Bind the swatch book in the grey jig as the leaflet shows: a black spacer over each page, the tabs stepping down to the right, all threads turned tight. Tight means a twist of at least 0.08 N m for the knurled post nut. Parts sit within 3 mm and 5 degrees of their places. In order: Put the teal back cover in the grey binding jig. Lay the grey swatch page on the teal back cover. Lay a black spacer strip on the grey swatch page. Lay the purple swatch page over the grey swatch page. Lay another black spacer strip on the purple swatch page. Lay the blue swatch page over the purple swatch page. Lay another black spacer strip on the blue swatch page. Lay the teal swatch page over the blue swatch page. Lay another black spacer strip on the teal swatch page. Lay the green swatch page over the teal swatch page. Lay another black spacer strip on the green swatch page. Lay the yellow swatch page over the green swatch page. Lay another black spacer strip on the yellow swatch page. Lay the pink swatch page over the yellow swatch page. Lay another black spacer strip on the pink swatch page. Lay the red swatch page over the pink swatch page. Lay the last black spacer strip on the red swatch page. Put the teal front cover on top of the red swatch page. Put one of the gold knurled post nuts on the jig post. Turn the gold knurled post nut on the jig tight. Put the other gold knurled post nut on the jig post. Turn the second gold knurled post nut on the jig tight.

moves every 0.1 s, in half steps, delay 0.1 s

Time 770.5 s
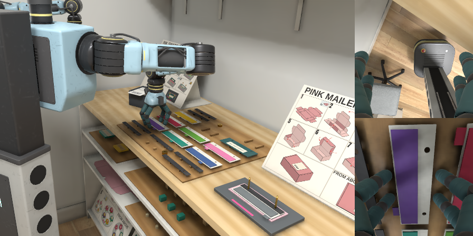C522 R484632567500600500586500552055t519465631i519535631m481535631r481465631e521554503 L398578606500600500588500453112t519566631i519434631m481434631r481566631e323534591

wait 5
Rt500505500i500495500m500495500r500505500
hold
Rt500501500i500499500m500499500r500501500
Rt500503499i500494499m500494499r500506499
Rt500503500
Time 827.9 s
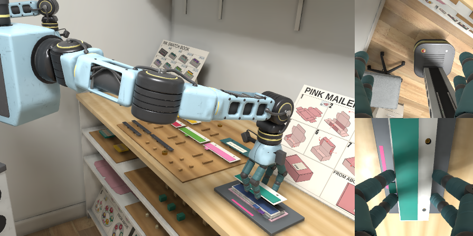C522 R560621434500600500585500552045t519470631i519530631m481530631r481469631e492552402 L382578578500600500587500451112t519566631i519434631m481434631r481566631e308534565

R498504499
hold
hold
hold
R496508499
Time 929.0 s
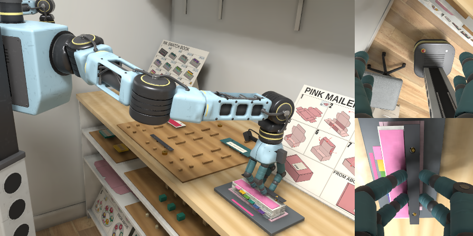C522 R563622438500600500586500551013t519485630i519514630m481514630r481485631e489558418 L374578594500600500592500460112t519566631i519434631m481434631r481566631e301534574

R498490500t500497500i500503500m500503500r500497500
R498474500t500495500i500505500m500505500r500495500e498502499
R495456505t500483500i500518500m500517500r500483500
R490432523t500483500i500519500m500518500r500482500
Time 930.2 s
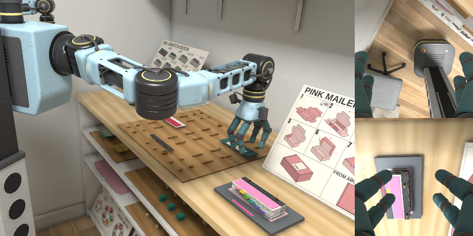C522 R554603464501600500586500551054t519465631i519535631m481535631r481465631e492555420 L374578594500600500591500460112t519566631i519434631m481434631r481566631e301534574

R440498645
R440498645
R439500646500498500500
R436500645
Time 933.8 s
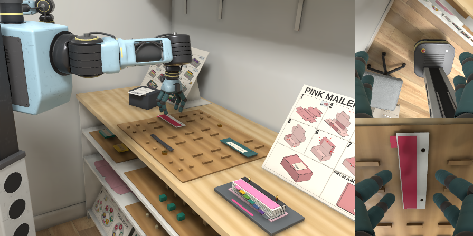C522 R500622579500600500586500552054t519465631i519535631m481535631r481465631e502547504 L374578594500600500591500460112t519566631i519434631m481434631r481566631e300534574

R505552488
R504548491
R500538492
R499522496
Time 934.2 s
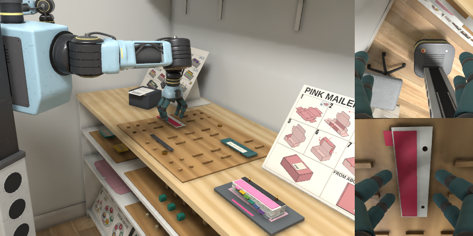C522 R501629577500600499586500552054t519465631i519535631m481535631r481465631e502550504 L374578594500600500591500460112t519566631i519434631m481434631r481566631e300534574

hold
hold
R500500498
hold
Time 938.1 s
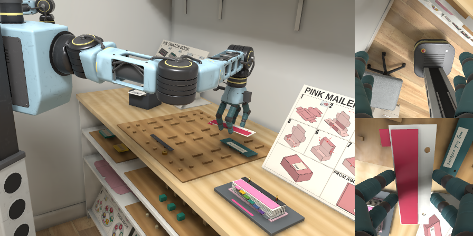C522 R549603493500600500570500572045t519469630i519530631m481531631r481470631e502552433 L374578594500600500591500460112t519566631i519434631m481434631r481566631e301534574

hold
hold
hold
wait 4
B499498495
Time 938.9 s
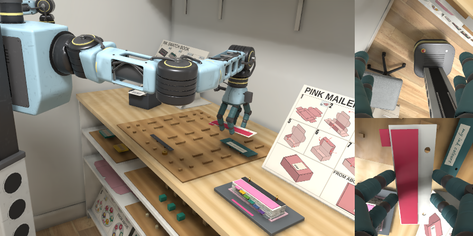C522 R550603492500600500569500572045t519469630i519530631m481531631r481470631e502552432 L374578594500600500591500460112t519566631i519434631m481434631r481566631e301534574

B496494482
R498498499 B492487464
B489482448
B487478439
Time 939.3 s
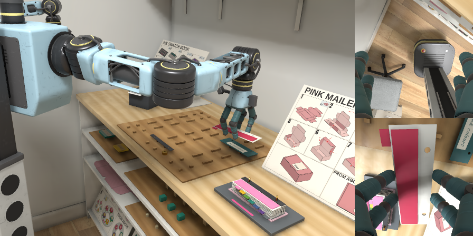C522 R552602478500600499574500567045t519469630i519530631m481531631r481470631e501552424 L383578592500600499588499453112t519566631i519434631m481434631r481566631e307534576

R503502495 B487478439
B488481446
B491487460
B496493479
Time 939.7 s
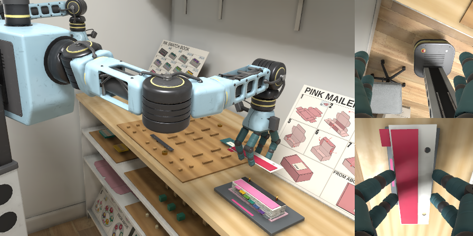C522 R556603440499600500585500553045t519469630i519530631m481531631r481470631e496552396 L410578580499600500579500439112t519566631i519434631m481434631r481566631e331534578

hold
hold
hold
hold
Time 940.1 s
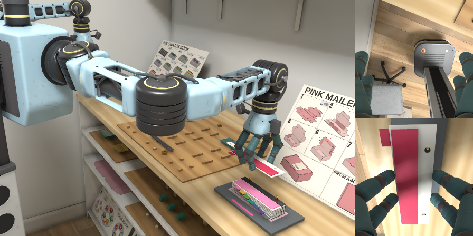C522 R555603437500600500586500552045t519469630i519530631m481531631r481470631e495552390 L411578580500600499578500438112t519566631i519434631m481434631r481566631e336535579

hold
hold
hold
hold
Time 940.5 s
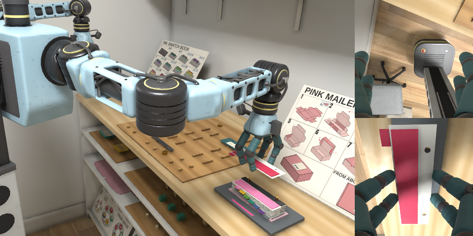C522 R556603436500600500586500552045t519469630i519530631m481531631r481470631e494552390 L412578579500600500578500438112t519566631i519434631m481434631r481566631e336534579

R495512497
R492528492
R492554492
R492572494
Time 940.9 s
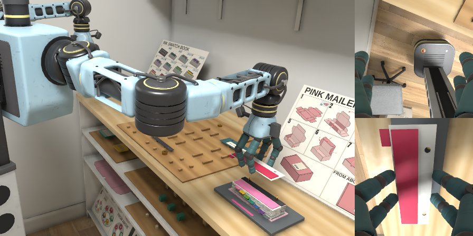C522 R555605436500600500586500552045t519469630i519530631m481531631r481470631e494552390 L412578579500600500578500438112t519566631i519434631m481434631r481566631e336534579

R495574497
R495566497
R496548499
R496534499
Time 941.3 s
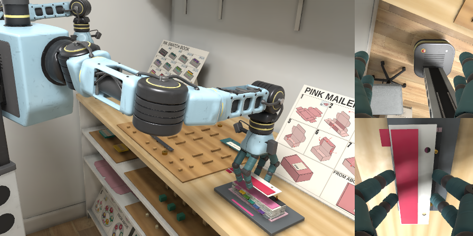C522 R555616435499600500586501552045t519469630i519530631m481531631r481470631e494552390 L412578579500600500578500438112t519566631i519434631m481434631r481566631e336534579

R498518499
hold
hold
hold
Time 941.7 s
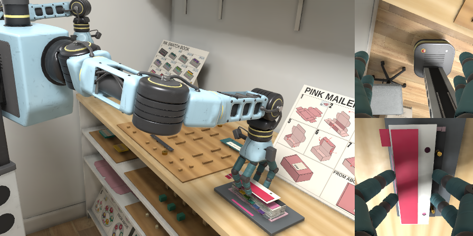C522 R555620435500600500586500552045t519469630i519530631m481531631r481470631e494552390 L412578579500600500578500438112t519566631i519434631m481434631r481566631e336534579

hold
R507500502
R515500502
R522500505
R521500503
R515500502500500498500
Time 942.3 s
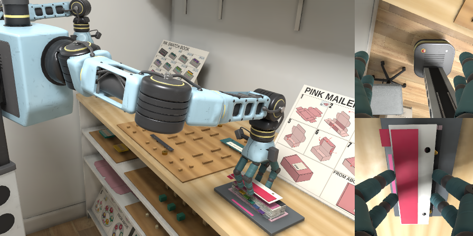C522 R557620435499600500586500552045t519469630i519530631m481531631r481470631e496551391 L412578579500600500578500438112t519566631i519434631m481434631r481566631e336534579

R509502502
hold
R500502500
R498502500
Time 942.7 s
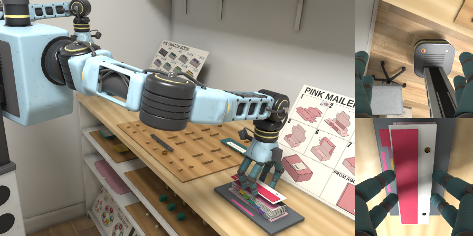C522 R559621436500600500586500552045t519469630i519530631m481531631r481470631e497551393 L412578579500600500578500438112t519566631i519434631m481434631r481566631e336534579

R498504499
R498506499
R498506499
hold
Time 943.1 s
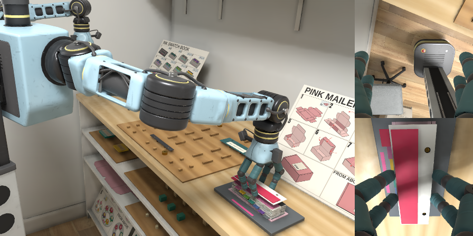C522 R559622436500600500586500552045t519469630i519530631m481531631r481470631e497551393 L412578579500600500578500438112t519566631i519434631m481434631r481566631e336534579

R498502500
hold
hold
hold
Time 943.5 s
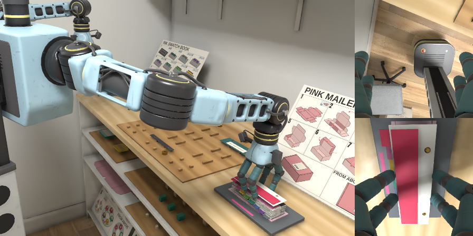C522 R559622436500600500586500552045t519469630i519530631m481531631r481470631e497551393 L412578579500600500578500438112t519566631i519434631m481434631r481566631e336534579

R498504499
R498510499
R498510499
hold
hold
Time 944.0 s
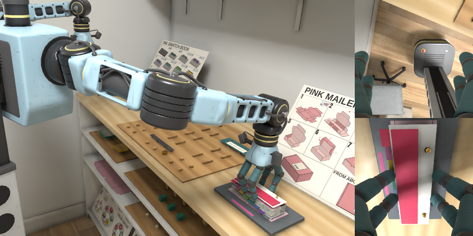C522 R559624436500600500586500552045t519469630i519530631m481531631r481470631e498551393 L412578579500600500578500438112t519566631i519434631m481434631r481566631e336534579

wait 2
Rt500501500i500498500m500498500r500502500
R498496499t500499500i500499500m500499500r500499500
R498494499t500498500i500502500m500502500r500498500
R498490500t500496500i500504500m500504500r500496500
R498476500
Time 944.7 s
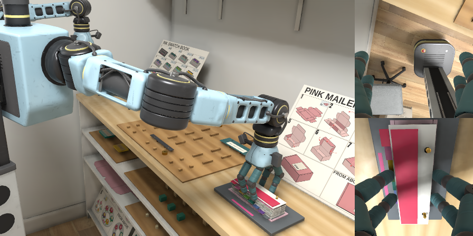C522 R559624436500600500586500552047t519468630i519531631m481532631r481468631e498551393 L412578579500600500578500438112t519566631i519434631m481434631r481566631e336534579

R495458503t500498500i500503500m500503500
R487432514i500502500r500498500
R475412529e492506494
R454410555m500501500
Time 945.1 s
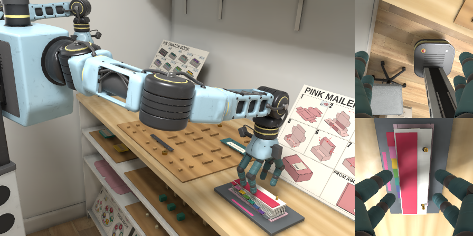C522 R558617437500600500585500552053t519465630i519534631m481535631r481465631e497551393 L412578579500600500578500438112t519566631i519434631m481434631r481566631e336534579

R438418578i500501500
R424436598
R416454608
R412474614
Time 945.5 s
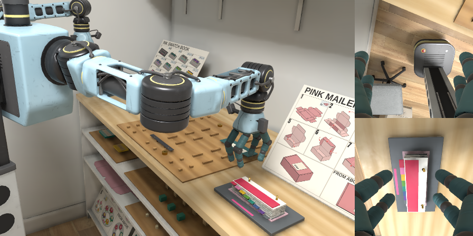C522 R550605449501600500586499552054t519465630i519535631m481535631r481465631e497551392 L412578579500600500578500438112t519566631i519434631m481434631r481566631e336534579

R408486617
R406494617
R405498620
R404500618
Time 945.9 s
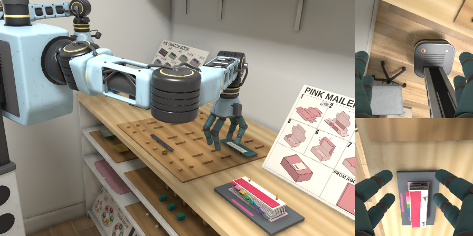C522 R537603466501600499586499552054t519465630i519535631m481535631r481465631e501549397 L412578579500600500578500438112t519566631i519434631m481434631r481566631e336534579

R404500618
R404500618
R404500618e544470598
R402500618e542468605
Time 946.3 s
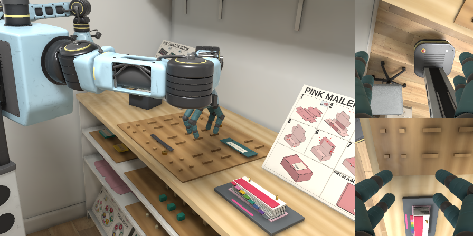C522 R523603485501600499586500552054t519465630i519535631m481535631r481465631e508546408 L412578579500600500578500438112t519566631i519434631m481434631r481566631e336534579

R404500618e536464615
R404504616
R404508616
R403520614
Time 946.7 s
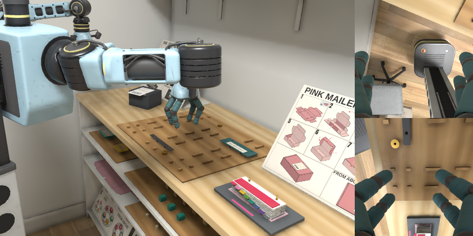C522 R509603503501600499586500552054t519465630i519535631m481535631r481465631e514541425 L412578579500600500578500438112t519566631i519434631m481434631r481566631e336534579

R407534611
R416554598
R430568582e491514608
R452572554
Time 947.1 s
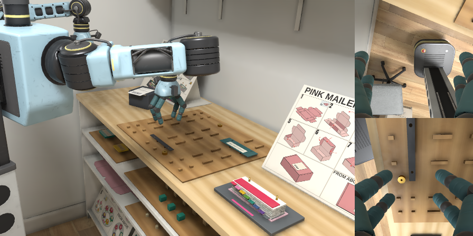C522 R495608519500600499586500552054t519465630i519535631m481535631r481465631e515539445 L412578579500600500578500438112t519566631i519434631m481434631r481566631e336534579

R473564530
R487544512502498500500
hold
hold
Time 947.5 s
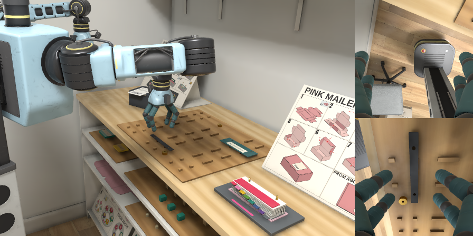C522 R491617525500600499585500552054t519465630i519535631m481535631r481465631e514542455 L411578579500600500578500438112t519566631i519434631m481434631r481566631e336535579

hold
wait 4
R501500496
hold
hold
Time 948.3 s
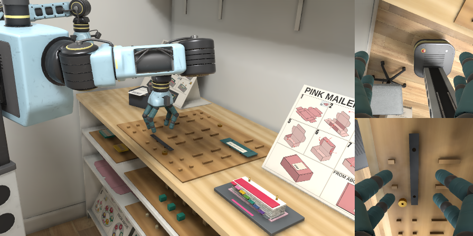C522 R491618525500600500585500553054t519465630i519535631m481535631r481465631e514542455 L411578579500600500578500438112t519566631i519434631m481434631r481566631e336535579

hold
hold
R501508498t500512500i500488500m500488500r500512500
R501516496
R502524493t500512500i500488500m500488500r500512500
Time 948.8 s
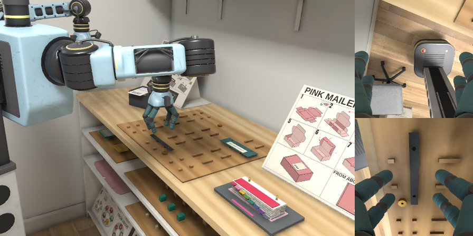C522 R491618524500600500585500553050t519467631i519534631m481533631r481466631e514543455 L412578579500600500578500438112t519566631i519434631m481434631r481566631e336535579

R502528493t500502500i500495499m500495499r500505499
R502528493t500510497i500483495m500484495r500517495
R502528493t500502500i500495499m500495499r500505499
R502530493t500510497i500485495m500485495r500515495
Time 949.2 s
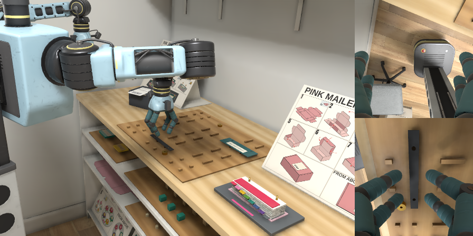C522 R491622524500600500585500553026t519479630i519521630m481521630r481479630e514544455 L412578579500600500578500438112t519566631i519434631m481434631r481566631e336535579

R502530493t500500501i500500501m500500501r500500501
R502530493t500497502i500506503m500506503r500494503
R501528496
R499528496
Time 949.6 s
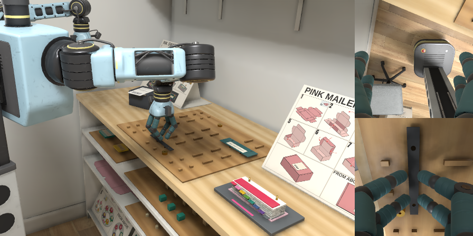C522 R492627523500600500585500553015t519483630i519514629m481514629r481486629e515546455 L412578579500600500578500438112t519566631i519434631m481434631r481566631e336535579

R500524498
R500518498i500501500m500501500r500499500
hold
hold
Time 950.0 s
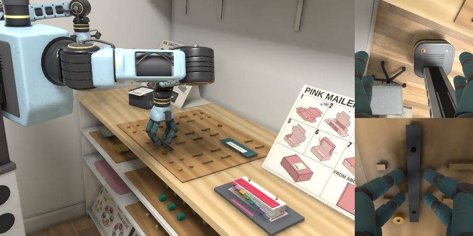C522 R492631523500600500585500553024t519480631i519520631m481520631r481480631e514548455 L412578579500600500578500438112t519566631i519434631m481434631r481566631e336535579

hold
hold
Rt500506500i500495500m500495500r500506500
hold
Ri500495500m500495500
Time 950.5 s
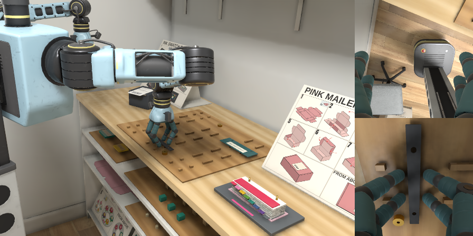C522 R492632523500600500585500553020t519482631i519518631m481519631r481482631e514549455 L411578579500600500578500438112t519566631i519434631m481434631r481566631e336535579

Rt500503499i500495499m500495499r500505499
Rt500504498i500494498m500494498r500505498
Rr500505498
R500490498t500502499i500496499m500497499r500503499
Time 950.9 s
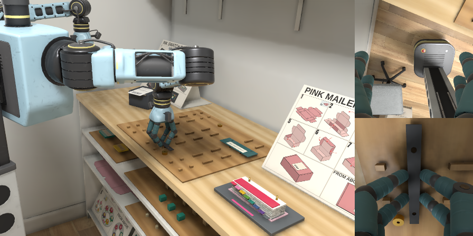C522 R492632523500600500585500553013t519486631i519515631m481515631r481486631e514549455 L412578579500600500578500438112t519566631i519434631m481434631r481566631e336535579

R500472498t500503500i500495499m500496499r500504499
R502444493e502472485
R509416485t500503499i500495498e505462472
R522396472e506458453
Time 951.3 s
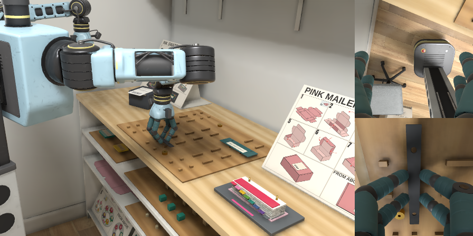C522 R492627523500600500585500553013t519486631i519515631m481515631r481486631e515547454 L412578579500600500578500438112t519566631i519434631m481434631r481566631e336535579

R536386454t500502499i500497499m500497499r500503499e507458430
R551394433m500498499r500502499e505466408
R565408415m500497499r500503499e501478390
R576430402i500496499m500496499r500504499e494490382
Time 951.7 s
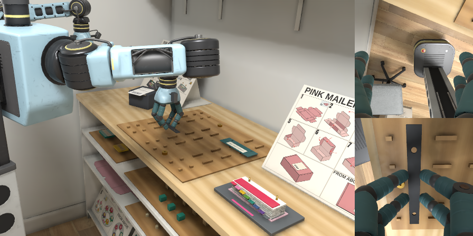C522 R498611516501600500585499553013t519486631i519515631m481515631r481486631e516541445 L411578579500600500578500438112t519566631i519434631m481434631r481566631e336534579

R584454392i500495498
R588474386498502500500t500503499
R591488381
R591496381i500496499
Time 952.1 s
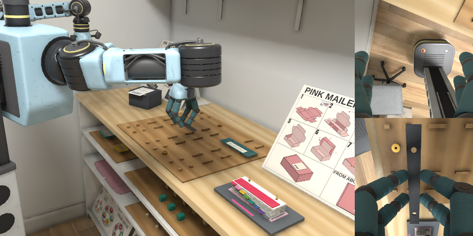C522 R511603500500600501585500552012t519486631i519515631m481515631r481486631e514540425 L412578579500600500578500438112t519566631i519434631m481434631r481566631e336535579

R591498379t500502500
R591500379
R591500379i500496499m500497499r500503499
R592502377i500497499r500502499
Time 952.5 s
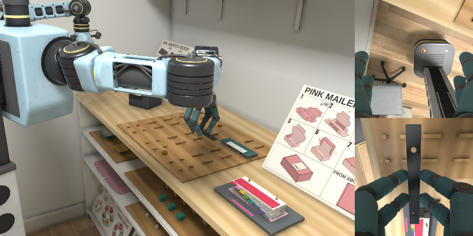C522 R525603482500600501585500552013t519486631i519515631m481515631r481486631e508545409 L412578579500600500578500438112t519566631i519434631m481434631r481566631e336535579

R590500378t500502499i500498499m500498499
R590502378t500501499
R590504378i500498499m500499499r500502499
R589512380t500501500m500499500r500501500e469516467
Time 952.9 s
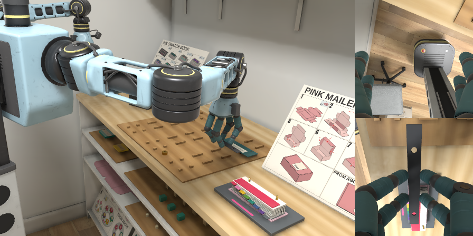C522 R539603464500600501585500552013t519486631i519515631m481515631r481486631e501549398 L412578579500600500578500438112t519566631i519434631m481434631r481566631e336535579

R587524380t500503499i500496499m500496499r500504499e477516475
R583540388i500495499m500495499
R575560398
R558568419500500498500
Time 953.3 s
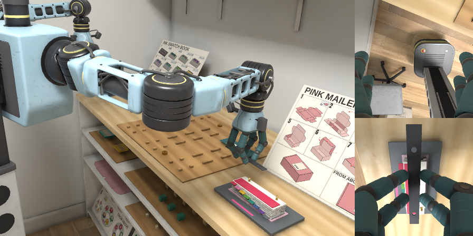C522 R552607446500600500585500552013t519486631i519515631m481515631r481486631e497551393 L412578579500600500578500438112t519566631i519434631m481434631r481566631e336534579

R537570445m500497499
R519558468t500502500i500497499r500503499
R506544484m500498499
R500528494t500501500r500502499
